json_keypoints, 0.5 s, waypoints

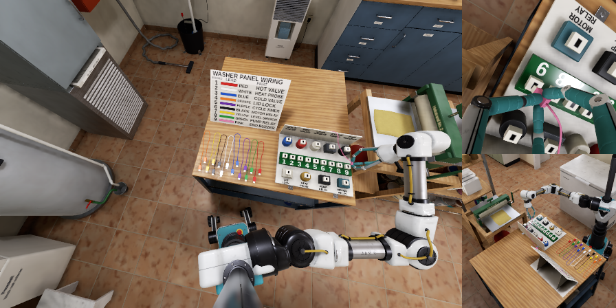R 336 -698 89, 7 16 -99, 37 91 17, 5, tips 0 -1 198, 11 6 200, -12 6 200. Base. Head -11 69. Camera 215 -23 885, 35 -6 -93, -19 -98 -1
{"arm": {"points": [328.1, -716.8, 207.1, 331.5, -709.2, 86.8, 340.7, -686.3, 91.1], "thumb": [0.0, -1.1, 197.8], "index": [11.1, 5.6, 200.2], "middle": [-11.9, 5.8, 199.8]}, "base": [0.0, 0.0, 0.000], "head": [-0.195, 1.200]}

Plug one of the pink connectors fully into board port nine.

{"arm": {"points": [389.4, -674.3, 348.5, 433.8, -653.5, 238.1, 441.8, -629.2, 249.4], "thumb": [0.0, 1.2, 196.5], "index": [-15.6, 0.0, 189.2], "middle": [15.1, 0.8, 189.8]}, "base": [0.0, -0.1, 0.000]}
